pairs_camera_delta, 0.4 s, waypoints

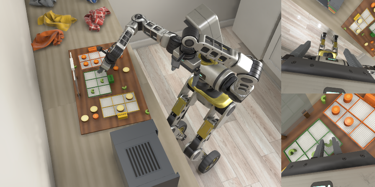R -247 -148 1765, -54 40 74, 26 -75 60, 26. L 183 -76 1219, 0 63 78, -64 -59 48, 110. Base. Camera 1330, 0 -63 -78

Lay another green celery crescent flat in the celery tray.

R: position x=+1 y=+12 z=+15 rotation rx=+0.0 ry=+0.1 rz=+0.1 grip=+15 | L: position x=+0 y=+0 z=+0 | base forward=+0 left=+0 turn_left=+0.0
